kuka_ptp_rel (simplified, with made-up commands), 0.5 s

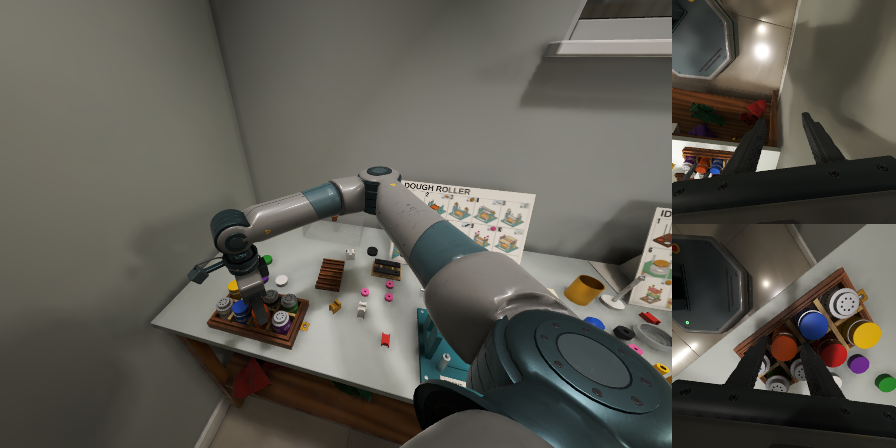R joints 86 30 -91 115 -95 88 1, 519 -89 83, 0 0 -100, 100 -9 0, 54. L joints 72 82 -43 131 102 -99 20, 435 407 269, 23 -13 -96, 50 87 0, 58. Torso joints 669. Base. Head -36 36. Camera 126 -50 609, 65 -48 -59, -59 -81 0

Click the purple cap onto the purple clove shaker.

R: PTP_REL {A1 1.83, A2 0.36, A3 1.80, A4 -12.78, A5 2.56, A6 1.46, A7 -13.22}
L: PTP_REL {A1 0.01, A2 -0.07, A3 -0.01, A4 -0.05, A5 -0.02, A6 -0.05, A7 0.01}
